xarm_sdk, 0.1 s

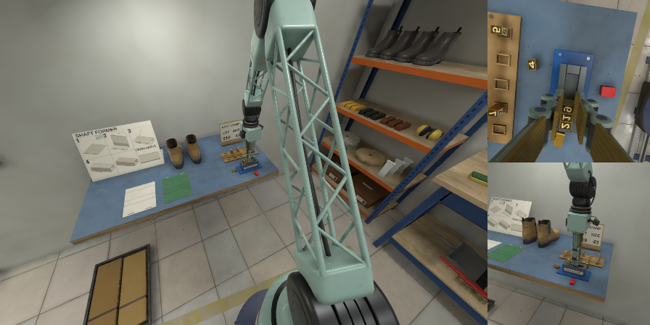R 791 -203 926, 0 0 -100, -100 0 0, 19. Camera 57 175 1600, 69 -31 -66, -42 -91 0
arm.set_servo_cartesian([790.7, -202.9, 926.3, 179.9, 0.0, -90.0])
arm.set_gripper_position(90)

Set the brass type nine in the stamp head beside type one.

arm.set_servo_cartesian([790.8, -202.9, 926.3, 179.8, 0.0, -90.0])
arm.set_gripper_position(174)
